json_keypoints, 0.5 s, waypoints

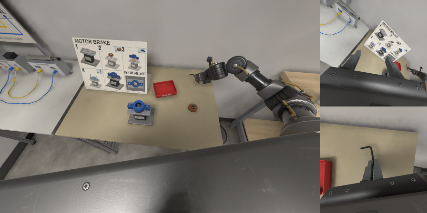R 633 -342 902, 58 10 -81, 16 -99 0, 5. L 412 452 1245, 79 -18 -58, 4 -94 35, 72. Base. Head -8 59. Camera 117 -10 1466, 51 -7 -86, -15 -99 0
{"right": {"points": [563.2, -353.7, 998.8, 631.1, -329.9, 901.9, 635.0, -354.3, 901.8]}, "left": {"points": [316.7, 474.5, 1315.1, 413.5, 409.5, 1261.2, 409.6, 495.3, 1228.9]}, "base": [0.0, 0.0, 0.000], "head": [-0.146, 1.030]}

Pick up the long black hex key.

{"right": {"points": [532.2, -313.7, 1027.5, 605.8, -275.3, 940.2, 612.1, -294.3, 939.5]}, "left": {"points": [374.1, 438.8, 1303.6, 449.0, 373.7, 1232.2, 453.1, 416.1, 1213.1]}}
